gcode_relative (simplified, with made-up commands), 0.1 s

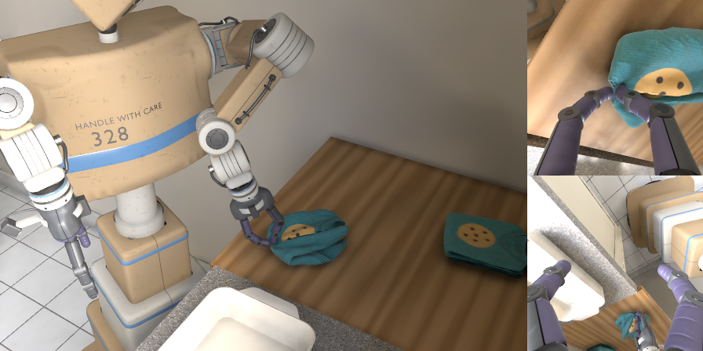R 330 -219 1085, 4 14 -99, -96 28 0, 106, tips 0 -62 146, 0 61 146. L 328 169 928, 14 31 -94, 40 85 34, 0, tips 0 7 147, 0 -9 148. Base. Camera 1015 -357 1720, -65 48 -58, 60 80 0

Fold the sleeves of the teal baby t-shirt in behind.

T1 G91 G1 X0.0 Y0.0 Z0.0 A0.0 B0.0 C0.0 S106.4
T2 G91 G1 X-0.6 Y-1.0 Z1.1 A-0.6 B0.0 C0.0 S0.0
T2 M100 (thumb) 0.0 17.0 12.0
T2 M100 (index) 0.0 -18.0 19.0
